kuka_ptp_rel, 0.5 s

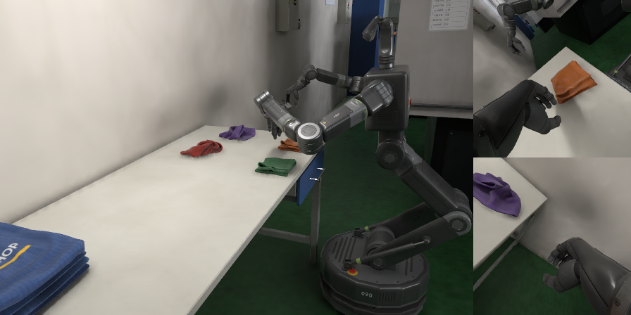R joints 65 61 -47 101 58 -76 33, 550 -344 921, 0 0 -100, 100 0 0, 26, tips 15 26 124, 21 67 125, 4 67 125, -13 68 122, -28 69 109. L joints 60 44 -42 96 99 -85 -50, 467 164 891, 0 -9 -100, 3 100 -9, 24, tips 15 -27 124, 21 -66 125, 4 -66 125, -12 -67 122, -27 -69 109. Torso joints 229. Base. Camera -92 1843 1405, 39 -86 -33, -91 -41 -3

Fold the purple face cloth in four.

R: PTP_REL {A1 -0.05, A2 0.14, A3 0.05, A4 0.14, A5 0.06, A6 0.04, A7 0.04}
L: PTP_REL {A1 0.00, A2 0.05, A3 0.01, A4 0.20, A5 -0.01, A6 0.03, A7 0.14}
L: GRIP(24.5)
SET_base({forward 0.3, left 0.1, turn_left 0.03})
